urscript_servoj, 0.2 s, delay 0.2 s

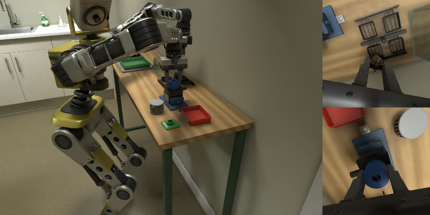R joints 115 5 -104 95 -66 78 151, 370 49 93, 0 0 -100, -92 -39 0, 45. L joints 132 56 -119 111 113 -90 48, 392 256 145, 0 0 -100, 1 100 0, 26. Torso joints 331. Base. Camera 482 -887 483, -16 86 -48, 99 17 -2
servoj([1.9998, 0.0956, -1.8112, 1.6595, -1.1506, 1.3533, 2.6372]) # right
rq_move(151) # right
servoj([2.3050, 0.9850, -2.0686, 1.9411, 1.9742, -1.5632, 0.8411]) # left
rq_move(196) # left
set_torso([0.331])
set_base([0.000, 0.000, 0.0000])

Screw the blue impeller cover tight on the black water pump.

servoj([1.9983, 0.0959, -1.8125, 1.6607, -1.1531, 1.3516, 2.6380]) # right
rq_move(119) # right
rq_move(209) # left
set_base([0.000, 0.000, -0.0002])
